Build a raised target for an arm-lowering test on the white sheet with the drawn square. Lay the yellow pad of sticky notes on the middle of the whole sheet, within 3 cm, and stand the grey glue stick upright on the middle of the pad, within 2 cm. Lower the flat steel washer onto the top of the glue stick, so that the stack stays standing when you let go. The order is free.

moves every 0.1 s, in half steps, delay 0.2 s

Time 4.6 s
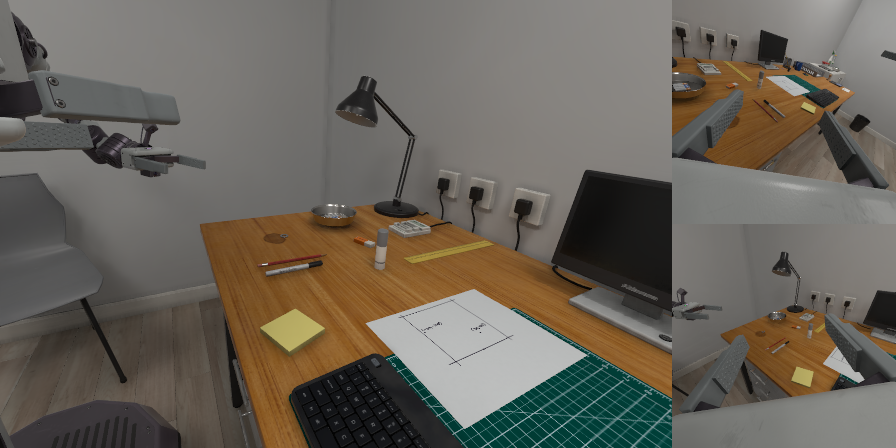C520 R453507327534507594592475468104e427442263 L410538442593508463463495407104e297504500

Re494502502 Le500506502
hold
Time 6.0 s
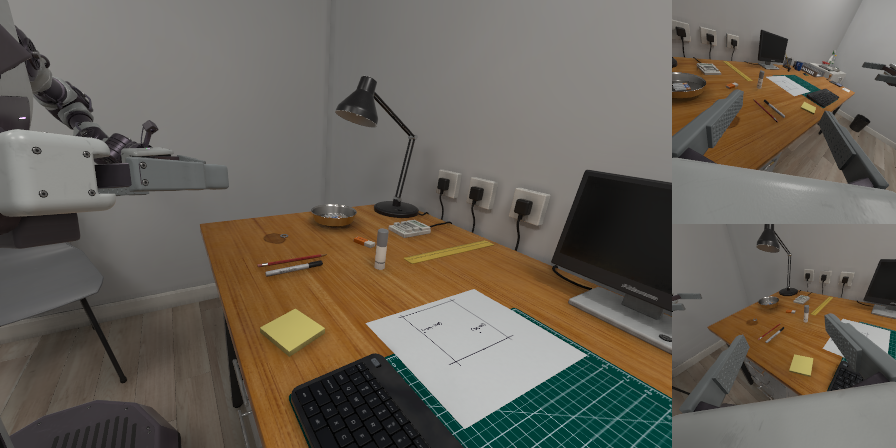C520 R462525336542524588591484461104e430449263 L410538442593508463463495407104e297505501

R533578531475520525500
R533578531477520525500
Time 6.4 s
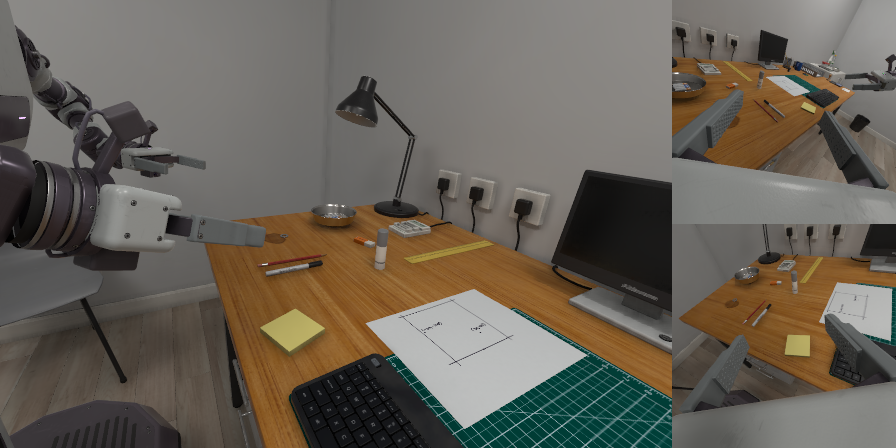C520 R470542344548545575586492450104e435454264 L410538442593508463463495407104e297505501

R529574529477520525500
R531572527475520523500e560520552
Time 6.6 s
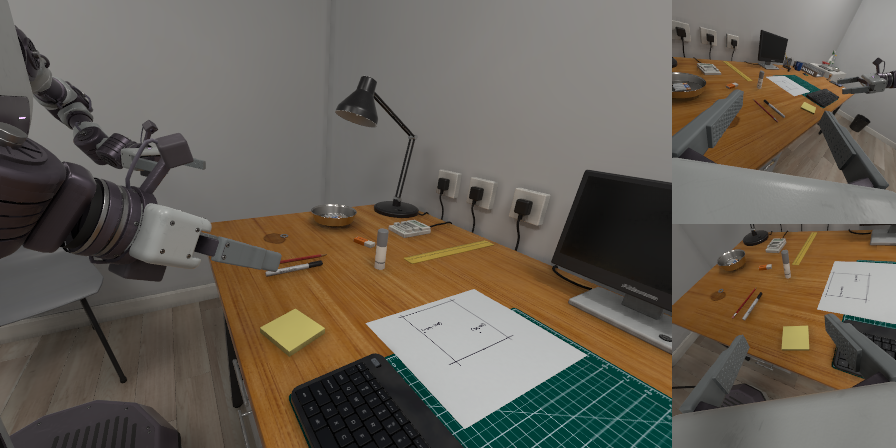C520 R473551347547556568584496445104e439458266 L410538442593508463463495407104e297505501

R529570525477518523500e579502585
R525564527481516521500
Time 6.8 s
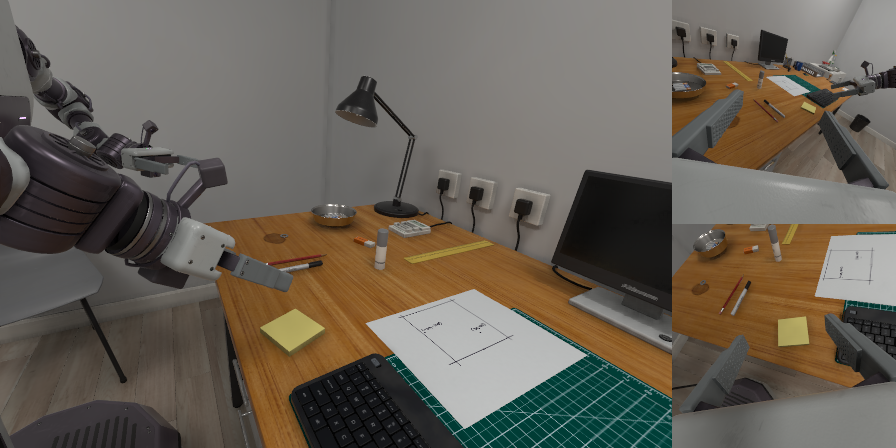C520 R477559350547565559579498439104e444461270 L410538442593508463463495407104e297505501

R523556527487512515500
R519548527492506508500
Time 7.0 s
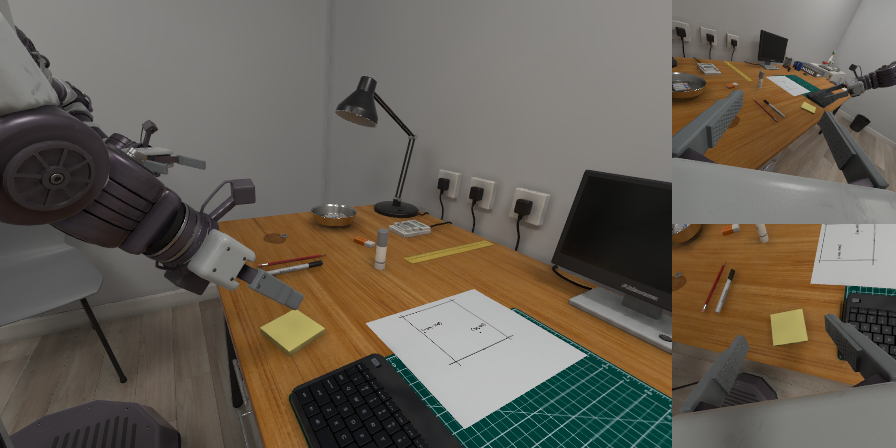C520 R480566353545573551576499435104e453460281 L410538442593508463464495407104e297505501

R515538521496502504500
R511528514
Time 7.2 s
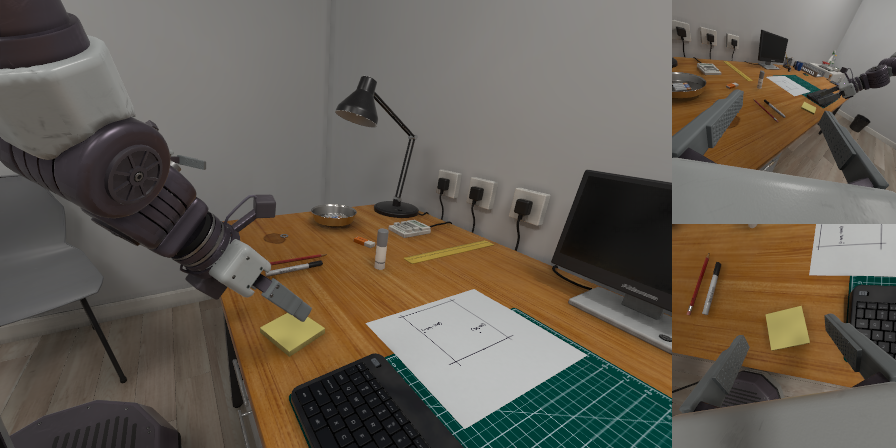C520 R482572356544576548574500433104e459462289 L410538442593508463463494407104e297505501

R506514506
hold
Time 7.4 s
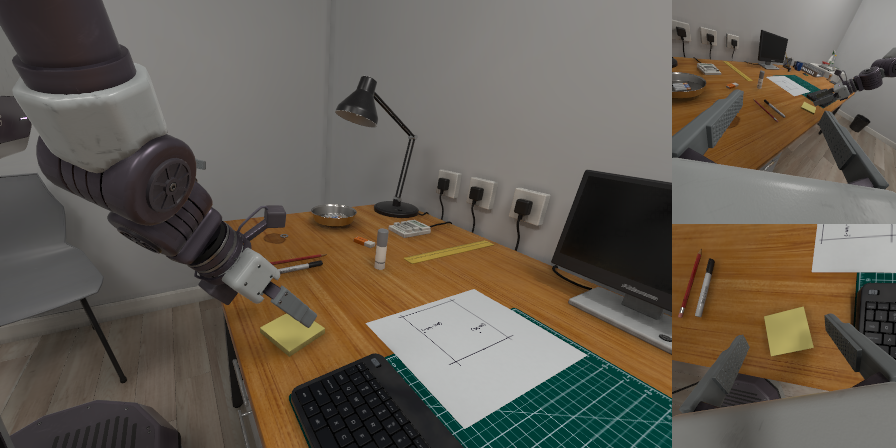C520 R484575358543577547574500433104e461464293 L410538442593508463463495407104e297505501

hold
R498498500
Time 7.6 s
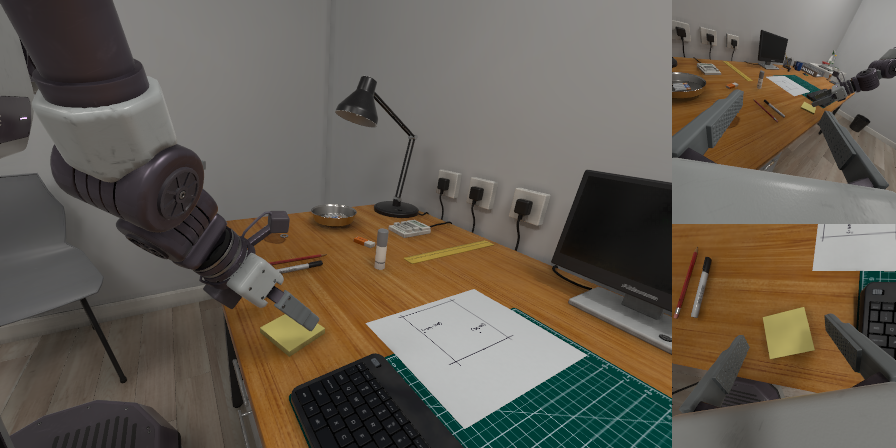C520 R484576358543577547574500433104e462465294 L410538442593508463463495407104e297505501

R500500500500500500494
R504512504e511508522
R506516506e524498561
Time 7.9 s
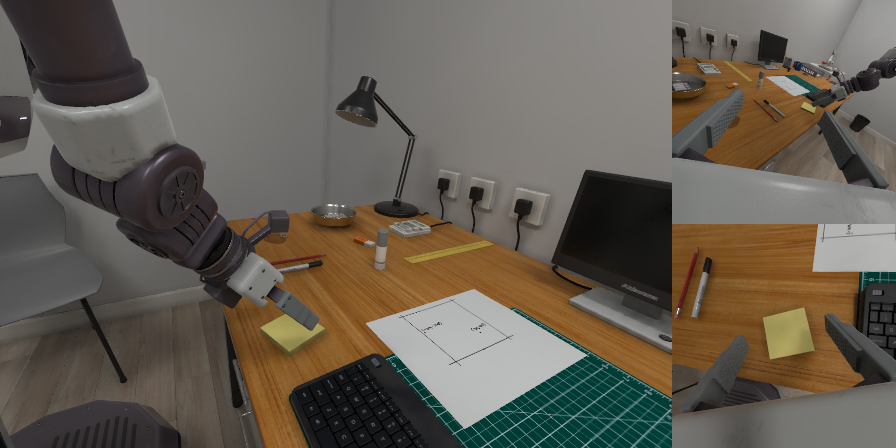C520 R484576358543577547574500433104e462465294 L410538442593508463463495407104e297505501

R504510504e522492561
hold
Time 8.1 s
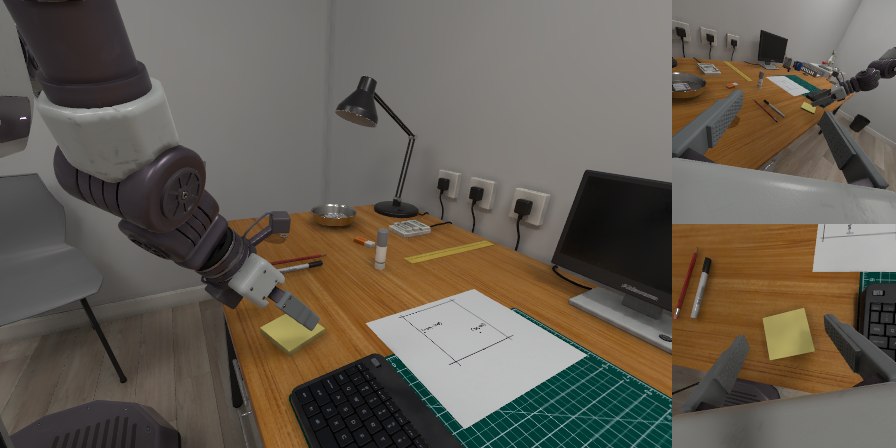C520 R485577359543577547574500433098e464465300 L410538442593508463463495407104e297505501

hold
hold
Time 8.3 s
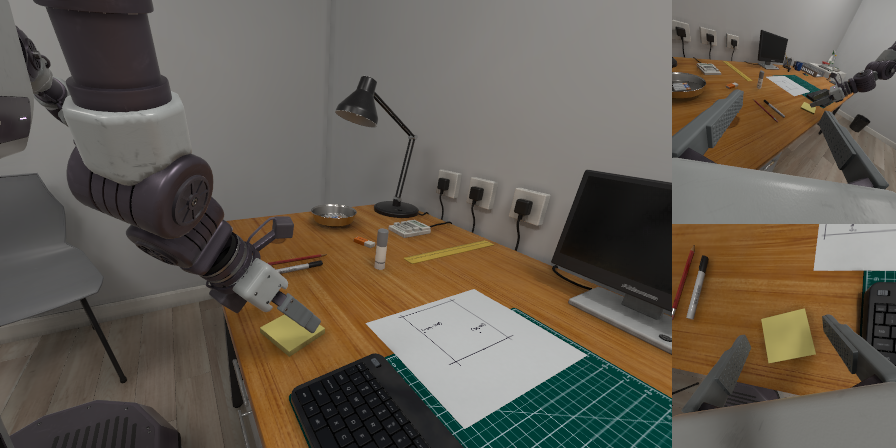C520 R486578360543577547574500433098e465464303 L410538442593508463463494407104e297505501

hold
hold
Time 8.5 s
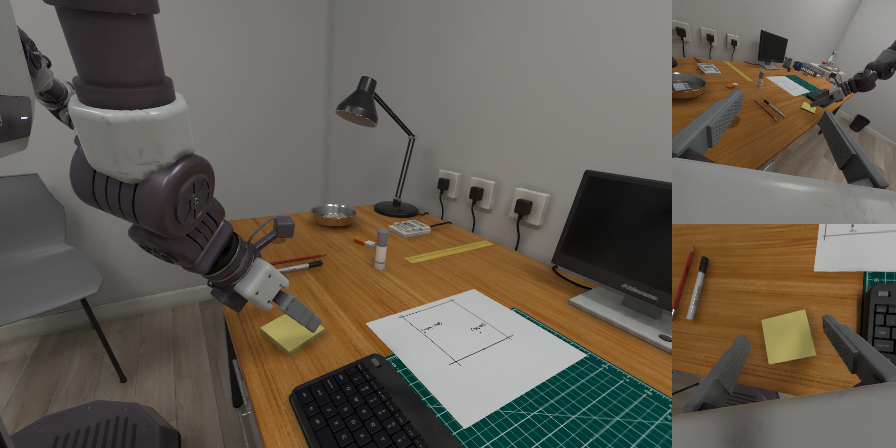C520 R485578359543577547574500433098e465464303 L410538442593507463463495407104e297505501

hold
hold
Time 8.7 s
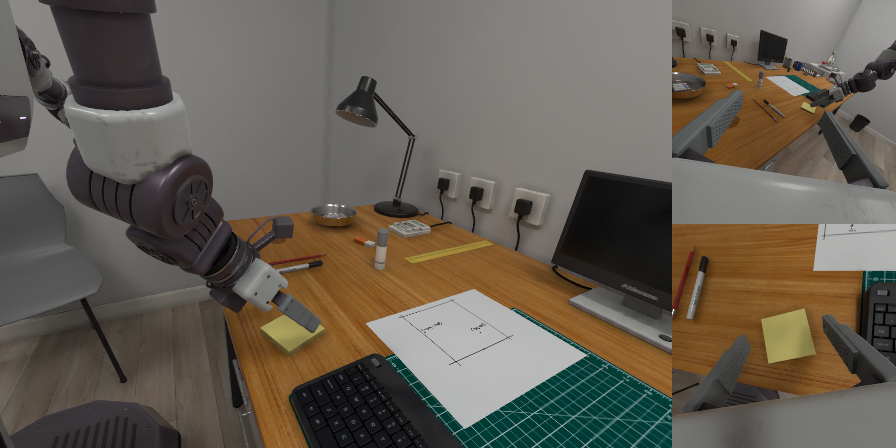C520 R485578359543577547574500433098e465464303 L410538442593508463463495407104e297505501

R502496494
R507492484498502498500
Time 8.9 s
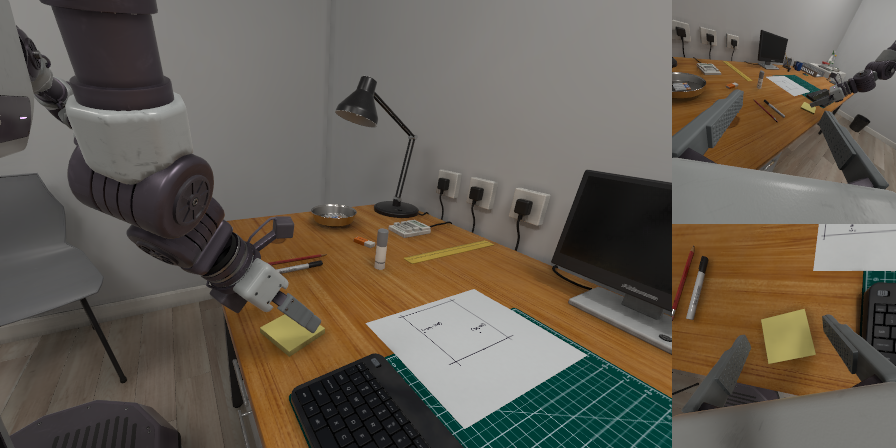C520 R485578359543577547574500433098e465464303 L410538442593508463463495407104e297505501

R513488471498504496500
R519482461496504494500
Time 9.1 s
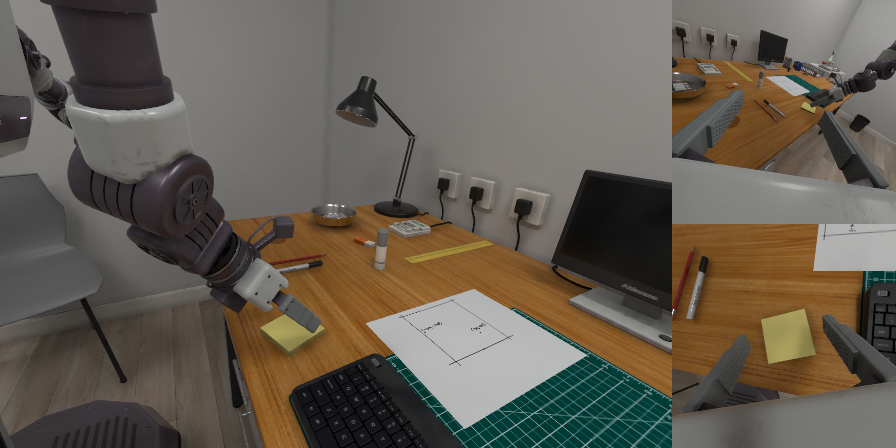C520 R486578359543577547574499433098e465463302 L410538442593508463463495407104e297505501

R522478451496506494500
R524474443496506494500e474476457
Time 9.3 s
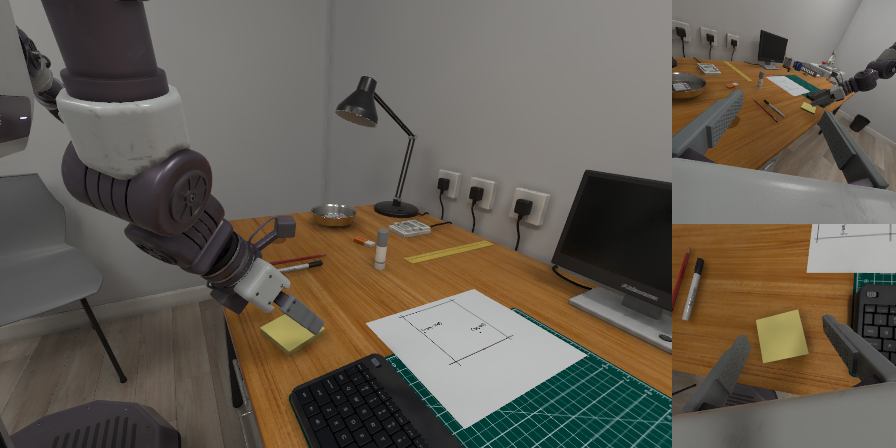C520 R488576355545577545573498431098e463462299 L410538442593508463463495407104e297505501

R523474435494508494500e468476447
R521474427494510496500e464478447
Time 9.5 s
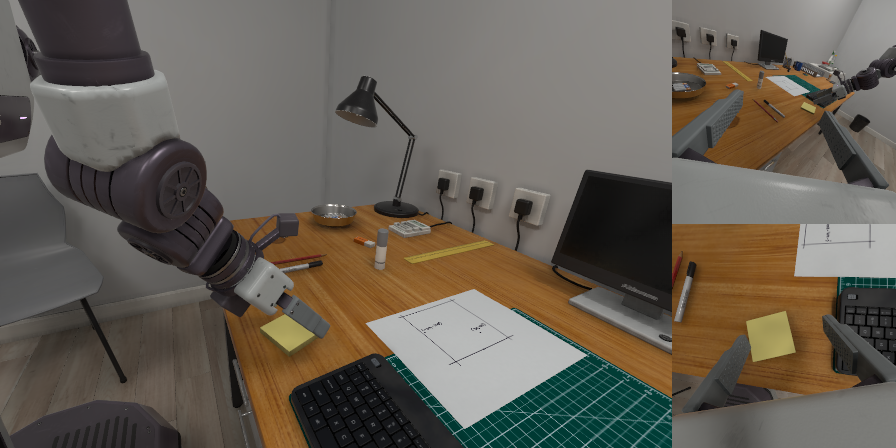C520 R490574350548576543571495430098e460459294 L410538442593508463463495407104e297505501

R515476425496510496500e460480444
R509478426496510498500e454488438
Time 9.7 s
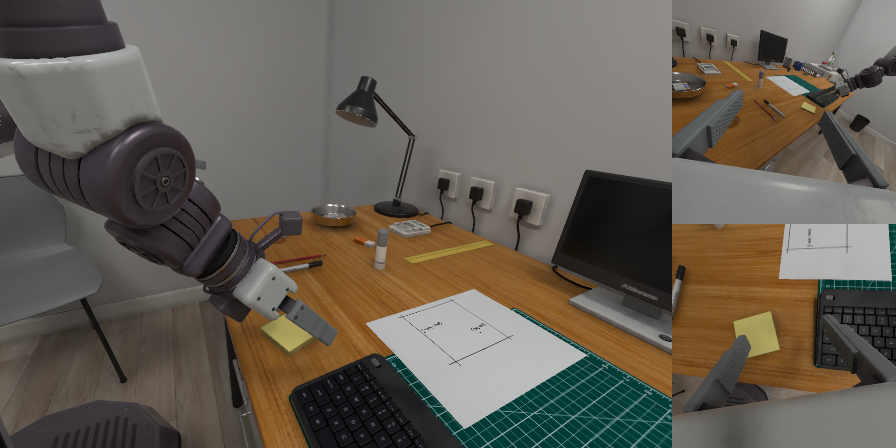C520 R493571342551576540569492428098e456456288 L410538442593508463463495407104e297505501

R499484428498512500500e449496436
R493490434500512500500e447506434
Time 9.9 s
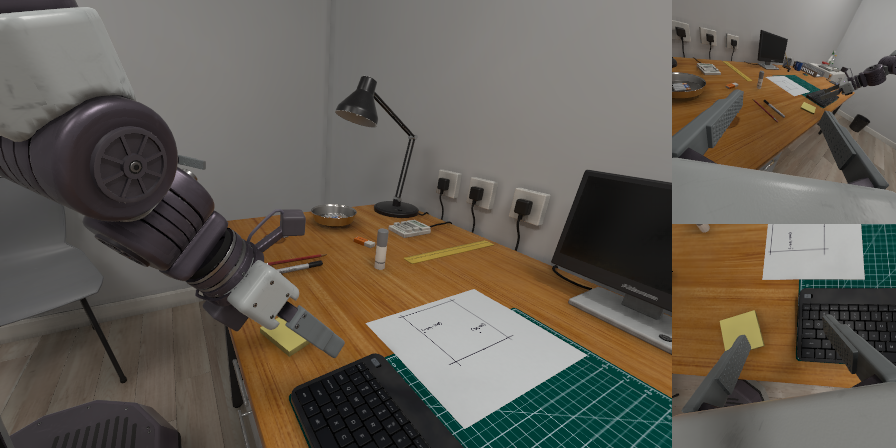C520 R495569334553576537566490426098e451455281 L410538442593508463463495407104e297505501

R488498442502510502500e447516436
R486504455502512502500e450526440
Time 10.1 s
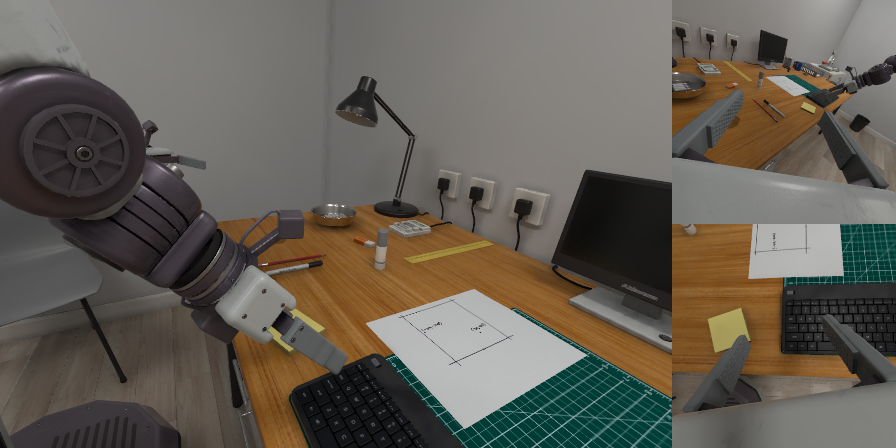C520 R495567327554577534563490423098e445455273 L410538442593508463463495407104e297505501

R485510465502512502500e450538442
R485514479502512504500e454550450
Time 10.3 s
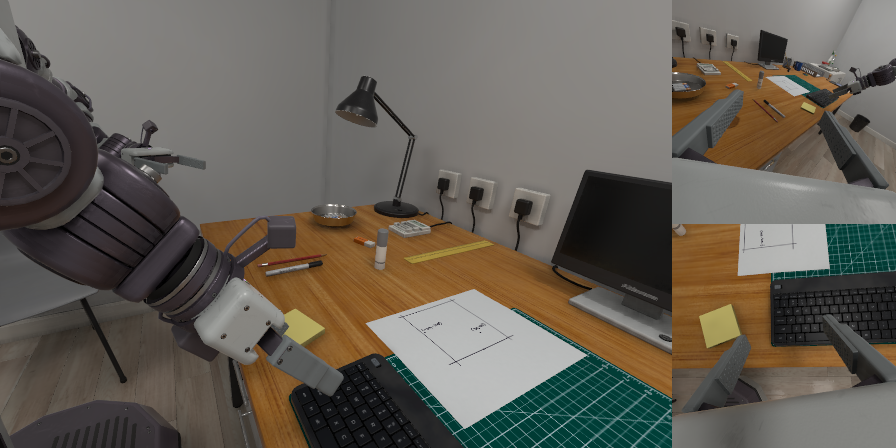C520 R493567321555577533560492420098e439458266 L410538442593508463463495407104e297505501

R486516491502510504500e458556456
R486520507504508504500e469562465
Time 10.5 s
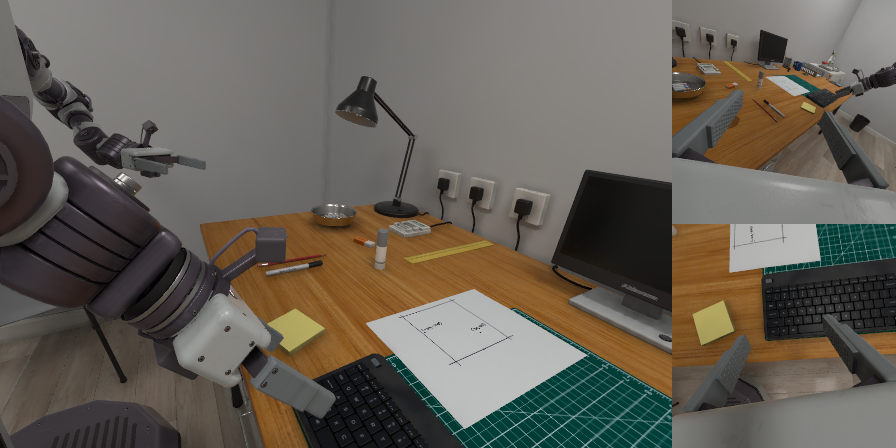C520 R492569318556577531556493418098e434463261 L410538442593508463463495407104e297505501

R487522523504504504500e477568473
R485522537504500506500e483576481
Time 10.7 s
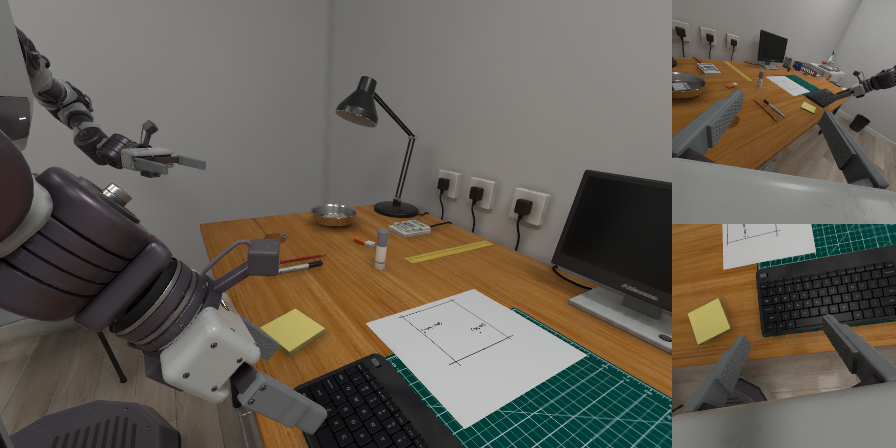C520 R491571317555578530554495416098e431469257 L410538442593508463463495407104e297505501

R486518551506496504500e494570490
R488514561506492504500
